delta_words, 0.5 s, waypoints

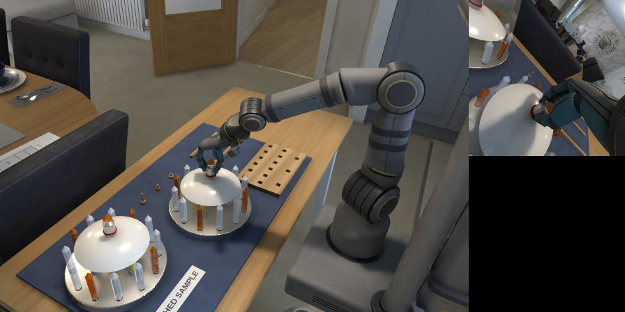R -38 618 795, 0 100 0, -89 1 45, 18, tips 13 24 104, 21 53 105, 5 56 106. Base. Camera 1607, 2 59 81, 100 -4 0

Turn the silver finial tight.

R down 3 away 1 tipaway 1 cw 66 close 15t502515495i498493497m500488495 B500500500
